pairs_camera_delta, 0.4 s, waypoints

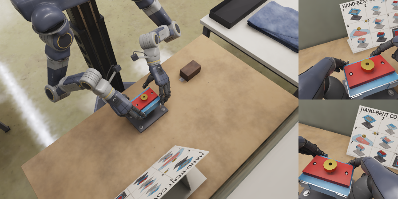R -66 35 1018, 41 24 88, 59 67 -46, 96, tips 16 -12 123, 25 111 122, 6 108 125, -10 40 66, -21 39 59. L 18 -26 1049, -24 73 65, -69 -60 41, 96, tips 15 12 123, 20 -114 121, 4 -107 125, -12 -107 121, -28 -105 102. Base. Camera 1005, -7 -51 -86

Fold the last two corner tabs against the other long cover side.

R: position x=+0 y=-6 z=+4 rotation rx=+0.1 ry=-0.8 rz=-1.2 grip=-5 thumb thumb_x=+0 thumb_y=+0 thumb_z=+0 index index_x=+2 index_y=-20 index_z=+6 middle middle_x=+0 middle_y=-3 middle_z=+1 ring ring_x=+0 ring_y=+0 ring_z=+0 little little_x=+0 little_y=+0 little_z=+0 | L: position x=-7 y=+3 z=-2 rotation rx=+0.0 ry=+0.7 rz=+1.7 grip=-8 thumb thumb_x=+0 thumb_y=+0 thumb_z=+0 index index_x=+6 index_y=+27 index_z=+8 middle middle_x=+0 middle_y=+1 middle_z=+0 little little_x=+1 little_y=+0 little_z=+0 | base forward=+0 left=+0 turn_left=+0.0
